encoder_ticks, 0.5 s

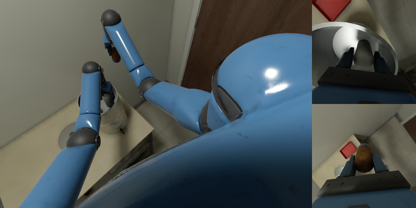R joints 3 46 78 0 -104 -160, 726 -248 412, 35 -1 -94, -36 -93 -12, 48. L joints -30 45 53 0 -99 168, 602 -83 259, -1 0 -100, -67 -74 1, 58. Torso joints 819. Base. Head -37 60. Camera 84 -40 948, 40 -30 -87, -61 -80 0
2081,2567,2938,2050,869,222,48,1711,2562,2653,2050,925,3955,58,819,0,0,2048,1624,2732

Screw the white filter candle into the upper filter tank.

2081,2567,2940,2050,868,222,37,1711,2560,2656,2050,924,3954,38,819,0,0,2048,1624,2732
